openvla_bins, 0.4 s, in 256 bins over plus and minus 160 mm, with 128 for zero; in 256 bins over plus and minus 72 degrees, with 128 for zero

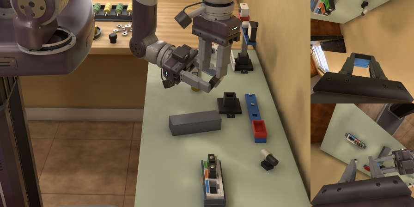R 129 -80 1005, 0 85 52, -68 -38 62, 39. L 142 -59 1135, 78 46 -43, 63 -64 45, 43. Base. Camera 772, -1 -85 -53

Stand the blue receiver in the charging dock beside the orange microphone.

128 128 128 128 128 128 105 120 144 79 86 144 123 90 128 128 128
